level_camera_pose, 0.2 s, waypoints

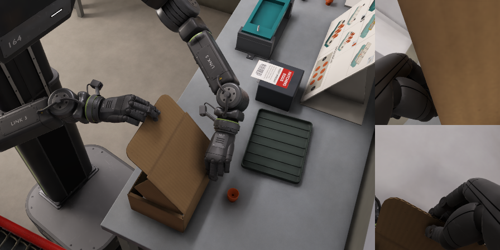R -73 738 550, 86 50 -8, 48 -85 -23, 0, tips 13 33 103, 21 44 106, 5 43 104, -8 36 47, -18 35 42. L 70 906 486, 1 91 -41, 39 37 84, 0, tips 12 -34 105, 19 -40 105, 5 -41 105, -9 -34 54, -18 -33 48. Base. Camera 989, 0 82 58, 100 0 0
R482685387586550492548415477000t500500500i500500500m500500500r500500500l500500500 L517727371501591459539537584000t500500500i500500500m500500500r500500500l500500500 B500500500

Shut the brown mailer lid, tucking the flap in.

R480688388590542490539410481000t500521490i496490496m499490494 L517727372501591459539537584000t501496498i500501500m500501500r500500499l501500499
